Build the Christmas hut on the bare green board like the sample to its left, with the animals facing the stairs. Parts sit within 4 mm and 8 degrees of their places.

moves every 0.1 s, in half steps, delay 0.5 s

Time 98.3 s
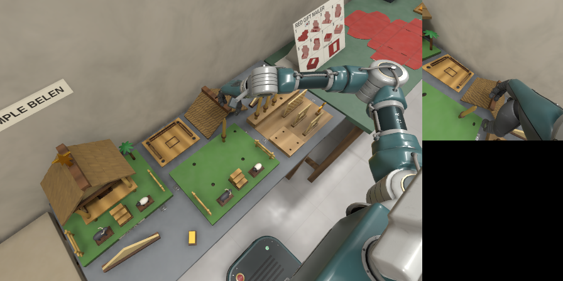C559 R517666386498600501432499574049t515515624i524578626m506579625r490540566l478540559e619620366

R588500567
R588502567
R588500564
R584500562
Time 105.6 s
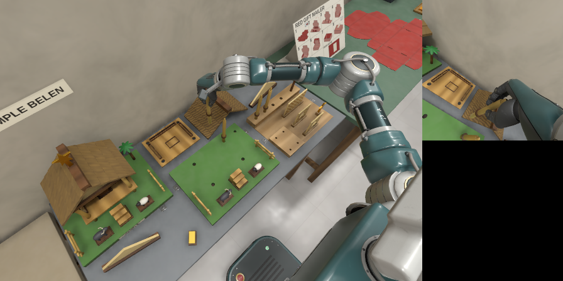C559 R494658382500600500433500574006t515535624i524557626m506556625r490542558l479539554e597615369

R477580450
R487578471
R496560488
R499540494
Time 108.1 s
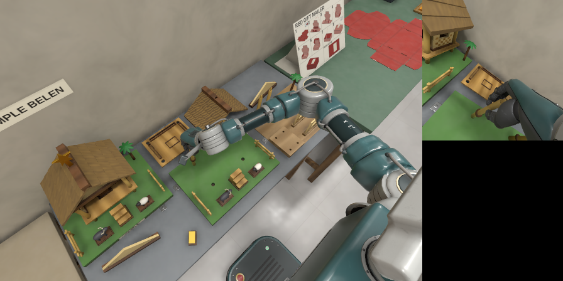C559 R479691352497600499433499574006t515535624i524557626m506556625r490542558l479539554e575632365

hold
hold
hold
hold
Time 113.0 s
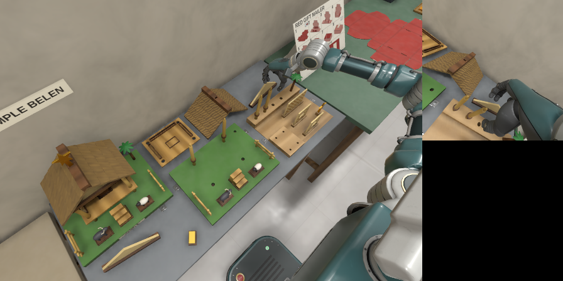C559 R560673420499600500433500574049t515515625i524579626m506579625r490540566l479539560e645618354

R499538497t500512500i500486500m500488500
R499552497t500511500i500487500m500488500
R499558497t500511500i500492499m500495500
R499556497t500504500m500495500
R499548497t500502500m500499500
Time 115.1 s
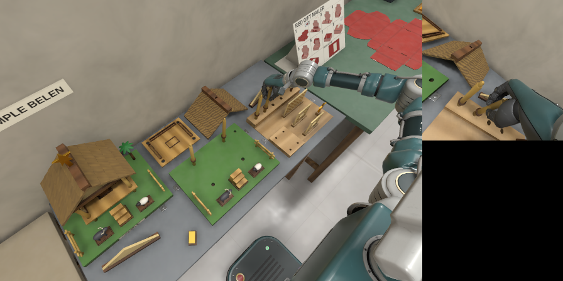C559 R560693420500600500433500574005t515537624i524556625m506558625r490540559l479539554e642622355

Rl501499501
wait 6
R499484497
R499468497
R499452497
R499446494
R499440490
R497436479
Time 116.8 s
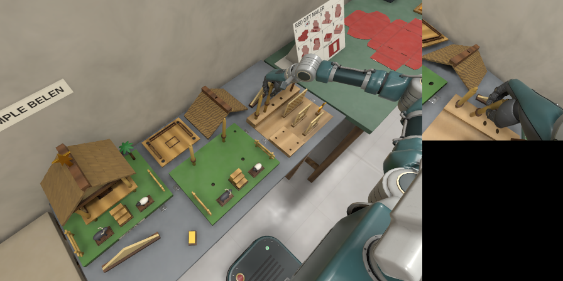C559 R560685420500600500433500574005t515537624i524556625m506559625r490541557l479538554e644621354

R476490391
R473492392
R465494393
R454496396
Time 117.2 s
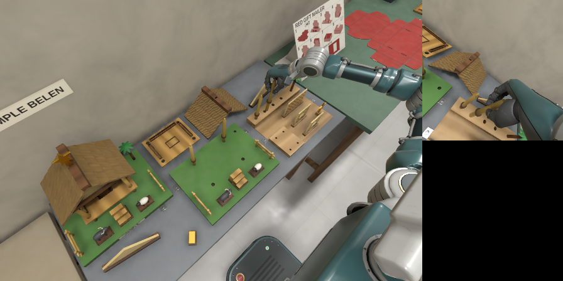C559 R559674411500600500433500574005t515537624i524556625m506559625r490541557l479538554e648619351

R445496400
R441498405e455502538
R438500407e438502544
R431498410e423502551
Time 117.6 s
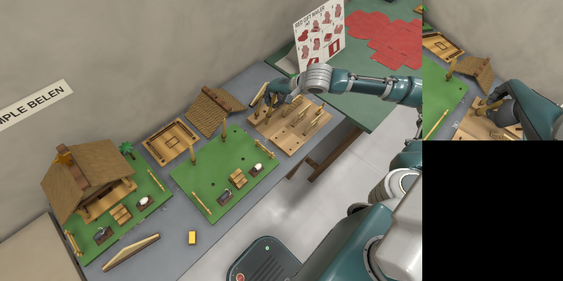C559 R555671389500600501433500574005t515537624i524556625m506559625r490541557l479538554e652618348

R425500413
R421498418
R416498422
R413500427
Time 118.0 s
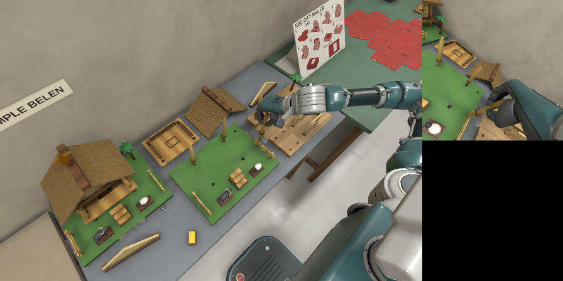C559 R545671368500600500433500574005t515537624i524556625m506559625r490541557l479538554e646619353

R412510436e369512522
R415520443e379516509
R417532451e390522500
R422544459e404530492
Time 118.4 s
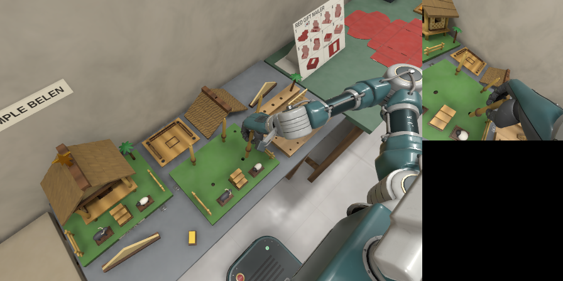C559 R531671351500600500433500574005t515537624i524556625m506559625r490541557l479538554e625620364

R441556470e432538488
R463554480e460534489
R484546488
R494530494
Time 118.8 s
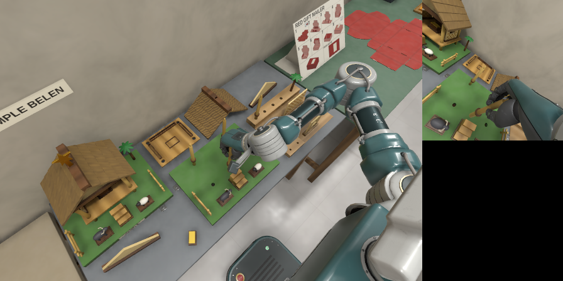C559 R513673337501600500433500574005t515537624i524556625m506559625r490541557l479538554e597623369

R499516497
hold
hold
hold
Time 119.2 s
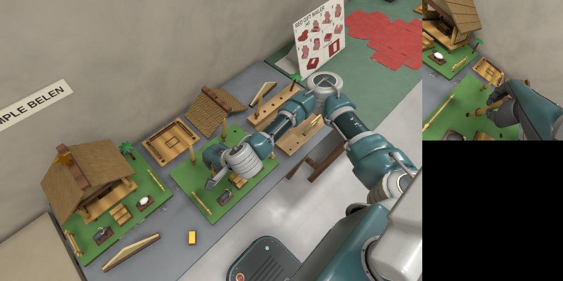C559 R500683331501600500433501574005t515537624i524556625m506559625r490541557l479538554e581630367

R499498497502500501500
R500500496504500500500
R500502493506500499500
R500502493506500499500
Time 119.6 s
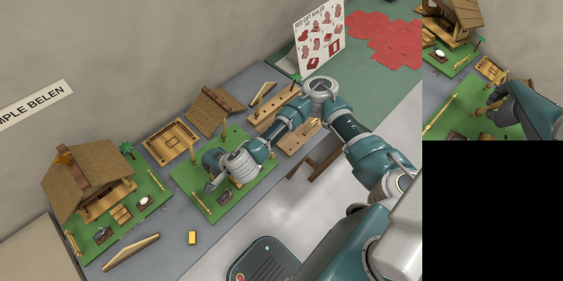C559 R499688330500600500433500574005t515537624i524556625m506559625r490541557l479538554e580633366

R499502494504500500500
hold
R500504496
R499506497
R499508497
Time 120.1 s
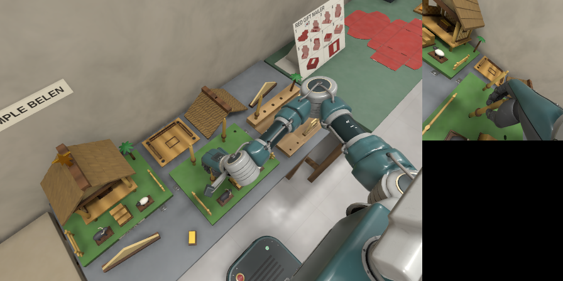C559 R499688330500600502433498574005t515537624i524556625m506559625r490541557l479538554e579633366

R499508497
R499510497
R499510497
R501510498
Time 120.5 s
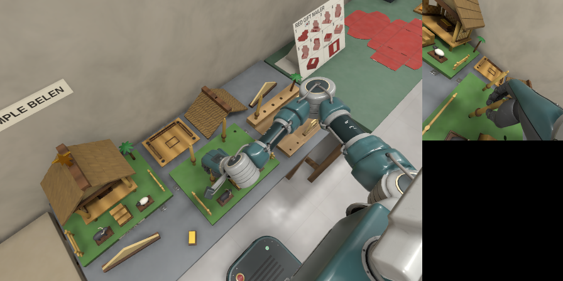C559 R499689330500600504433497574005t515537624i524556625m506559625r490541557l479538554e578633366

R501510498
R499510497
R500510496
R500508496
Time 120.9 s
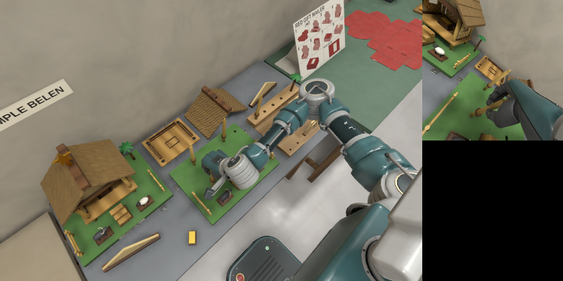C559 R499691330500600504433497574005t515537624i524556625m506559625r490541557l479538554e578635365

hold
hold
R499500497501500498500t500506498i499497499m500497499
Rt501500500i500500501m500499500
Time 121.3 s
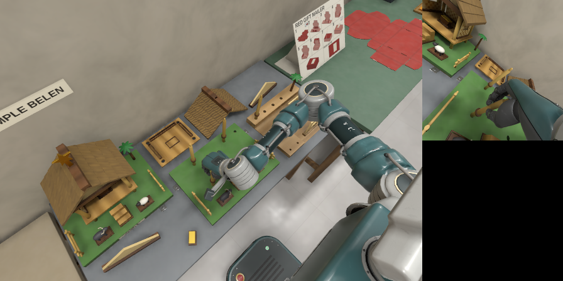C559 R499693330500600504433497574005t515537624i524556625m506559625r490541557l479538554e578636365

Rt500499500i500501500m500501500
Rt500499500i500502500m500502500
Rt500498500i500502500m500503500
R501496498t500497500i500503500m500503500
R501480498t500491500i500509500m500509500r500499502l500500502e501486503
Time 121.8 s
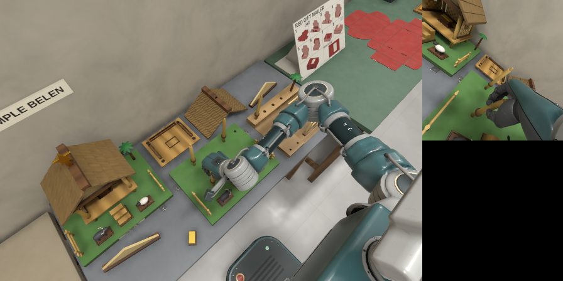C559 R499693330500600504433497574006t515537624i524557625m506559625r490541557l479538554e578636365

R500458496t500486500i500514500m500513500e499472506
R499426494t500483500i500517500m500515500r500499506l500501504e497460508
R499402497499500502500e499448506
R501398498r500500503l500500502e503448507
R503412502r500500502l500500502e507452507
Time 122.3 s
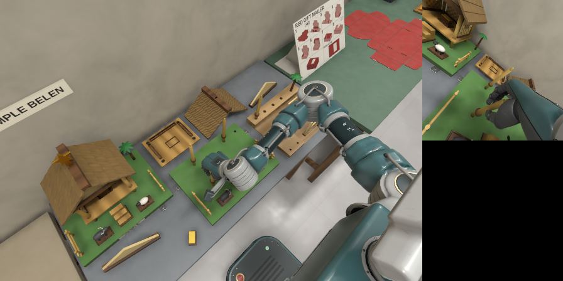C559 R499693330501600504433497574011t515534624i524559625m506562625r490541557l479538554e578636365

R511442516r500500502
R523470535
R542490561r500500502
R557498583
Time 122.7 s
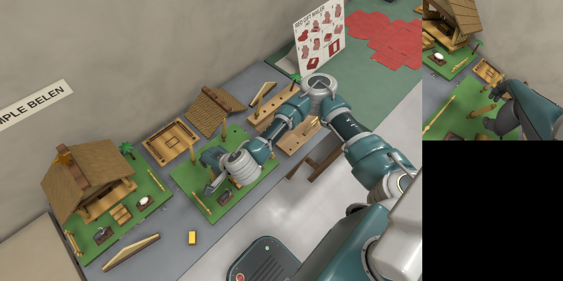C559 R499680330500600504433497574045t515517624i524577625m506577625r490540563l479539557e578628366

R562502593498500499500e625496500
R564500594e621490491
R562500593
R562500593499500502500
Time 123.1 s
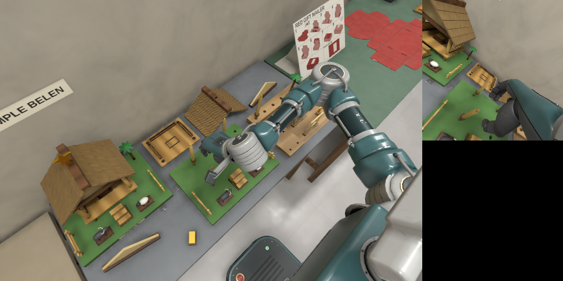C559 R502667334500600504433497574049t515515624i524578625m506579625r490540565l479539559e582621368

R561500595
R563500596498500499500
R561500595498500499500
R562500593
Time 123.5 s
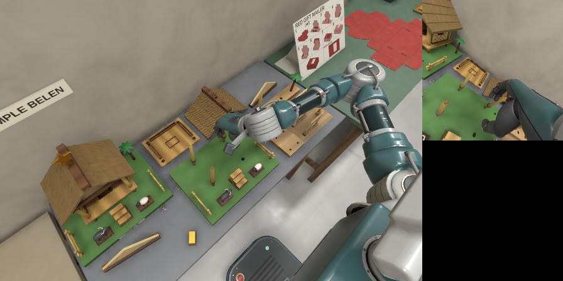C559 R514667353500600503433498574049t515515624i524578625m506579625r490540566l479539559e607620369

R562498593e554488474
R562498593500502500500
R559498591
R555502581
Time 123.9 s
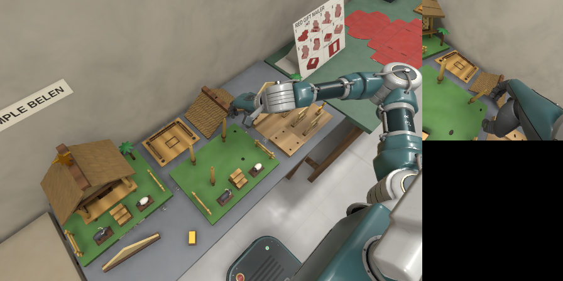C559 R526667373500600502432499574049t515515624i524578625m506579625r490540566l479539559e627620363

R544510565500500500500
R532520543
R515526521500500500500
R504526505
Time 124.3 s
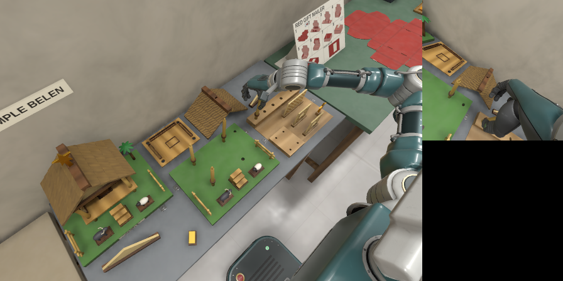C559 R539667394500600501433500574049t515515624i524578625m506579625r490540566l479539559e638618358

R499516497
hold
hold
hold
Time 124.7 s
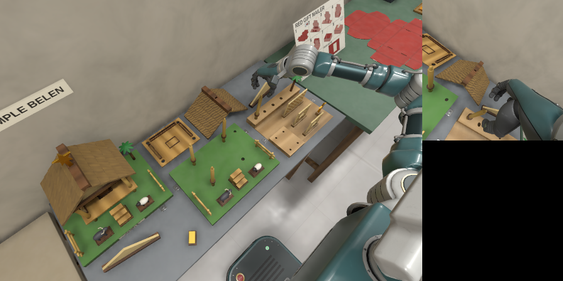C559 R548669409500600500433500574049t515515624i524578625m506579625r490540566l479539559e641619356

hold
hold
R498498496
hold
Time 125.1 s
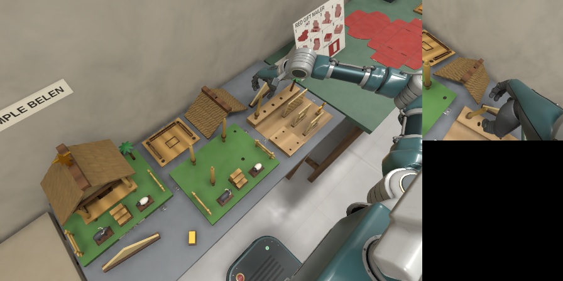C559 R549673410500600500433500574049t515515624i524578625m506579625r490540566l479539559e641620356

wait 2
R499506497t500506500i500495500m500495500
R499520497t500511500i500489500m500489500
R499540497t500511500i500488500m500488500
R499554497t500510500i500489500m500488500
R499560497t500509500i500488500m500488500
R499556497t500509500i500495500m500495500
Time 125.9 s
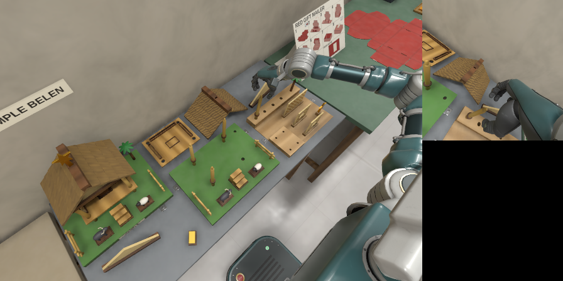C559 R549673410500600500433500574049t515515624i524578625m506579625r490540566l479539559e641620356

R499548497t500505500i500495500m500495500
R499538497t500503500
R499524497t500499500i500499500m500499500
R499514497t500506499i499497499m500497499r500500499l500501499
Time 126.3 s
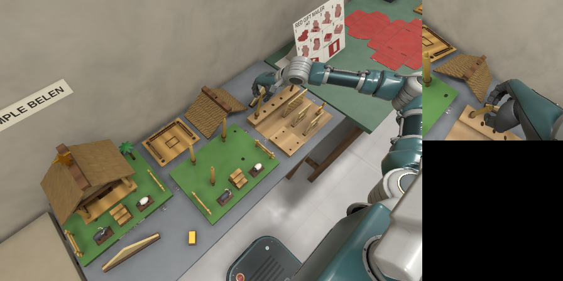C559 R549682410500600500433500574022t515528624i524564625m506564625r490540566l479539559e640621357

R500506496t501512496i499494498m500495497r500500497l501501498
R500502496t501515495i498493498m499493497l501500497
Rr500500497l501500497
Ri498492497m499493497r500500497
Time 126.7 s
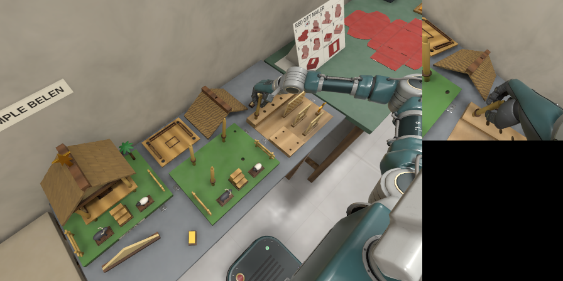C559 R549692410500600499433500574009t515534624i524558626m506558625r490540566l479539559e639624357

Ri499492497m500493497r500500497l500500498
Rr500500497l500500498
Ri499493498m500494498r500500497l500500498
hold
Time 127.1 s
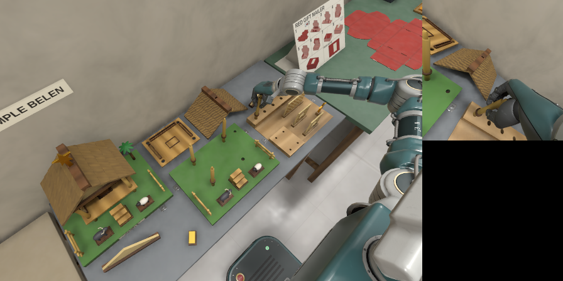C559 R549693410500600500433500574005t515537623i523557625m506557625r490540563l479539557e639624357

Rt501512496i499494498r499501498l500501498
Rt501511497m500495498
Rt501510497l501499501
Rl501499501
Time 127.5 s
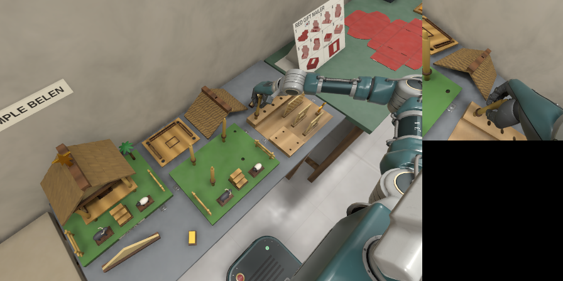C559 R549693410500600500433500574005t515536624i524557625m506556624r491540560l479539554e639624357

Ri499495498r500500499
Rl501499501
hold
hold
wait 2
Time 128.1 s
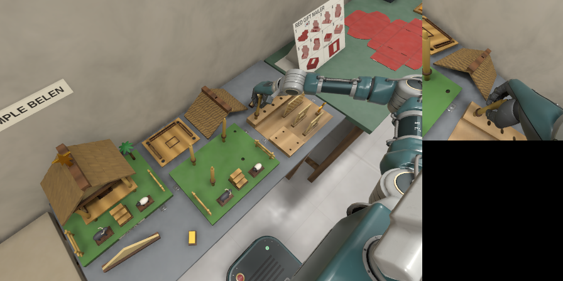C559 R549693410500600500433500574005t515536624i524556625m506556625r490540557l479538553e639624357

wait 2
R499486497
R499470497
R499452497
R500446496
R496444491e506480499
R492450479e507482497
R484466457
R476486436
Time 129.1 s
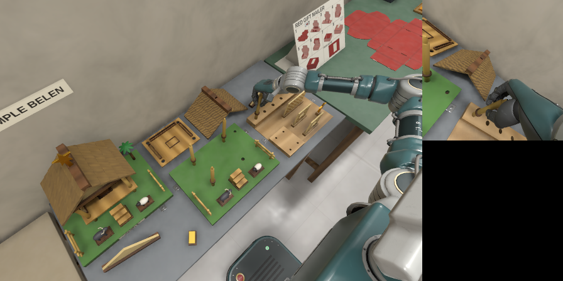C559 R549690410500600500433500574005t515536624i524556625m506556625r490540557l479538554e639624357

R467496416
R463502404
R462504399
R462506399
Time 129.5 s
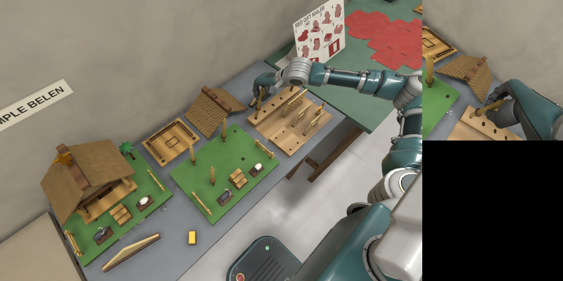C559 R548679407500600500433500574005t515536624i524556625m506556625r490540557l479538554e641620357

R463504400
R463506400
R465504408
R470508420e462504519
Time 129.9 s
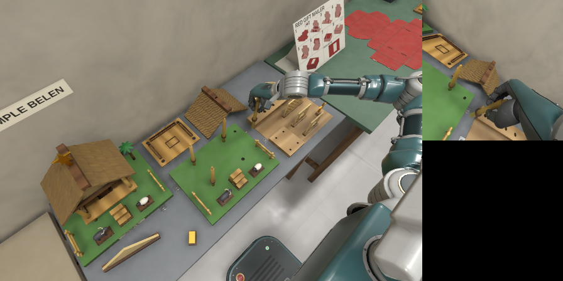C559 R542679390500600500433500574005t515536624i524556625m506556625r490540557l479538554e641621357

R479520442e468508513
R487532464
R495534481
R500526493500498500500
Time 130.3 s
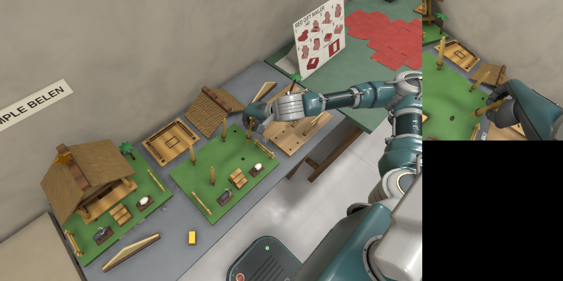C559 R534680369500600500433500574005t515536624i524556625m506556625r490540557l479538554e635623359

R499514497
hold
hold
hold
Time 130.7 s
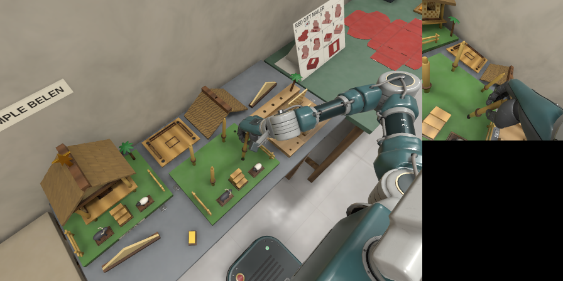C559 R531685359500600500433500574005t515536624i524556625m506556625r490540557l479538554e628626362

R499500497
R502500497502500501500
R503504495
R503506495502500501500
R500508496
R499510497
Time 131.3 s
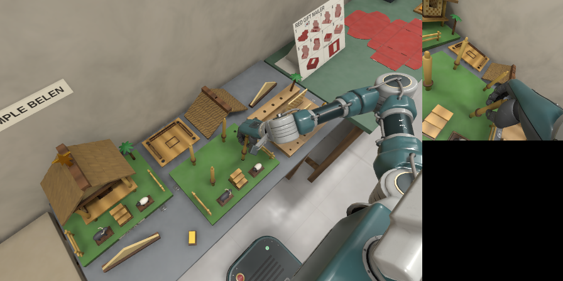C559 R531687359500600500432500574005t515536624i524556625m506556625r490540557l479538554e628627362

R499510497
R499510497
R499510497
R499512497
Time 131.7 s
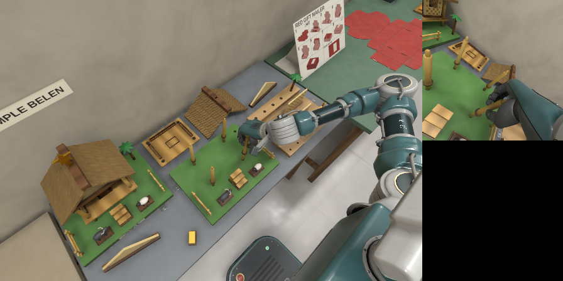C559 R531688358499600500433499574005t515536624i524556625m506556625r490540557l479538554e628627362

R499510497
R500510496
R500506496
hold
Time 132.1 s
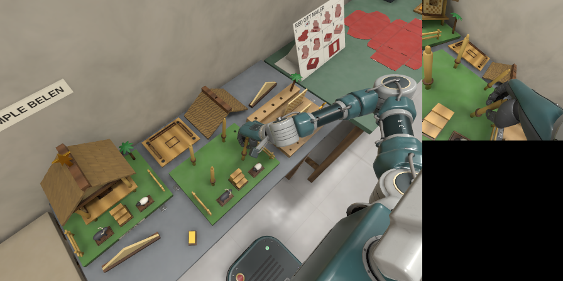C559 R531690358499600500432499574005t515536624i524556625m506556625r490540557l479538554e628628362

hold
Rt500505498i499497499m500497499l500500501
R501498498t499500500i500499500m500499500l500500501
Rt500499500i500501500m500501500l501500500
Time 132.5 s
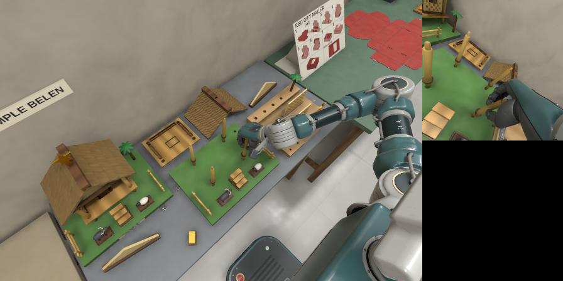C559 R531693358499600500433499574005t515536624i524556625m506556625r490540557l479538554e628629362

R499498497t500499500i500502500m500502500l501500500
Rt500498500i500503500m500503500
R499496497t500498500i500503500m500503500
R499482497t500492500i500509500m500509500r500500503l500500502
R499460497t500487500i500514500m500514500l500500503
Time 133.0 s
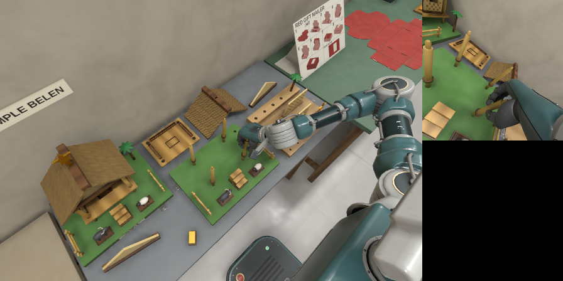C559 R531693358499600500433499574007t515535624i524557625m506557625r490540557l479538554e628629362

R499428497t500483500i500517500m500518500
R499404497t500481500i500518500m500518500r500500505e509460501
R500400496t500481500i499518500m500518500l501500502
R503412499t501482500i499518500m500517500r500500504
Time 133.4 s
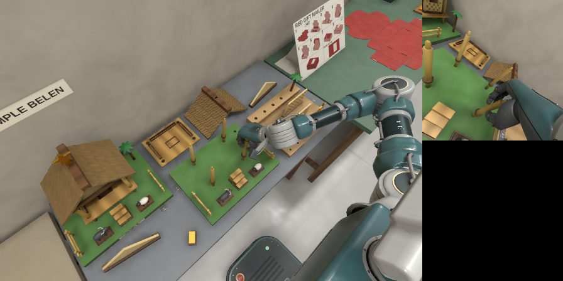C559 R531693358499600500433499574013t515532624i524560625m506560625r490540557l479538554e628629362

R513444513r500500502
R523474531r500500502l500501501
R542498554t500498500
R555508574
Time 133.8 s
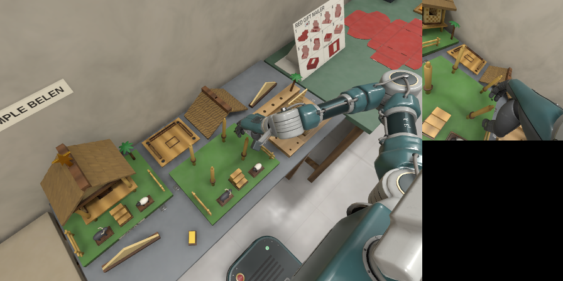C559 R531677358499600501432499574054t514512624i524581625m506581625r490540562l479538557e629624362

R565514585l500500501
R567514589
R567512589
R566512588
